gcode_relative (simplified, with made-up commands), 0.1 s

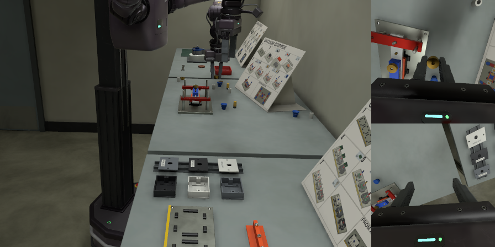R 494 -350 1155, 0 0 -100, -10 -100 0, 79. L 363 118 969, 1 0 -100, 93 38 1, 24. Base. Camera 699 -1585 1390, -25 90 -36, 96 28 2

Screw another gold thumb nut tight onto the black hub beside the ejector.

T2 G91 G1 X-8.3 Y-21.6 Z1.4 A0.2 B0.1 C4.2 S0.9
